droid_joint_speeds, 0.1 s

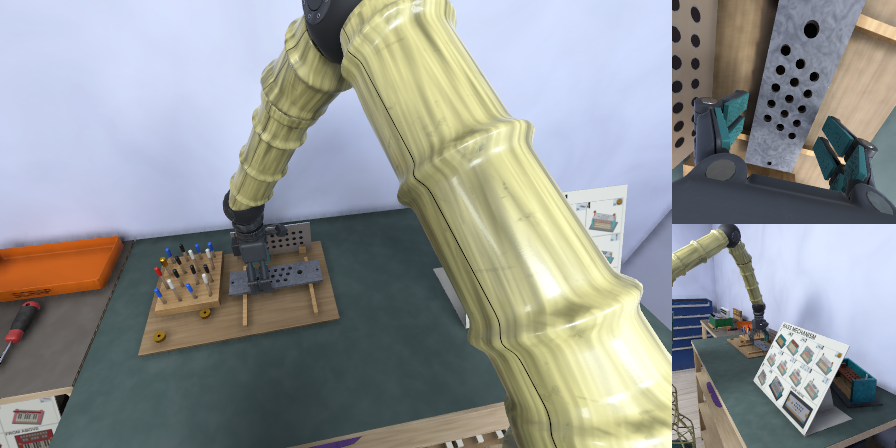R joints 127 -15 27 95 -23 -34 131, 699 138 44, 0 0 -100, -99 -11 0, 93. Torso joints 687. Base. Head -5 41. Camera 135 -9 693, 75 -7 -65, -9 -100 0

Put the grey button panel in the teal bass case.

[-0.04, 0.00, -0.03, 0.00, 0.00, 0.04, -0.02, 0.17, 0.000, 0.000, 0.000, 0.00, 0.00, 0.00]
